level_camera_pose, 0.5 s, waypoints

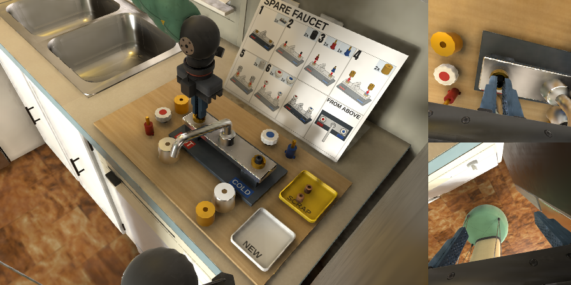R -50 594 112, 0 100 0, 53 0 -85, 110. L -20 562 595, 0 100 0, 70 0 -71, 10. Base. Camera 1575, 2 75 66, 100 -3 0
R487649278500600500553500415110 L495641399500600500570500429010 B500500500

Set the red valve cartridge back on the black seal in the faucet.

L495640399500600500570500429028
